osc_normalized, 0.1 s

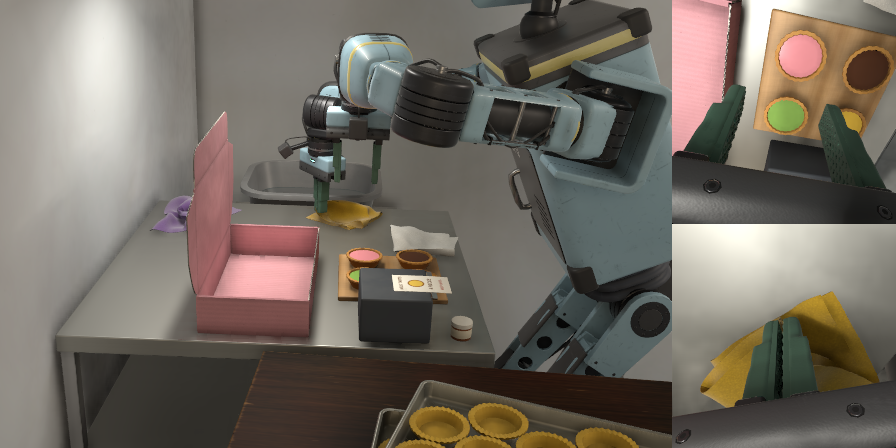R 498 -119 38, 1 -1 -100, 58 -82 1, 2. L 430 128 184, 1 0 -100, -100 3 -1, 56. Base. Camera 460 1450 580, 0 -94 -35, -100 -1 3

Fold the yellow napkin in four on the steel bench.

[0.033, 0.007, -0.005, -0.003, 0.005, -0.020, 0.97, 0.000, 0.000, 0.000, 0.000, 0.000, 0.000, -0.02, 0.000, 0.000, 0.000]
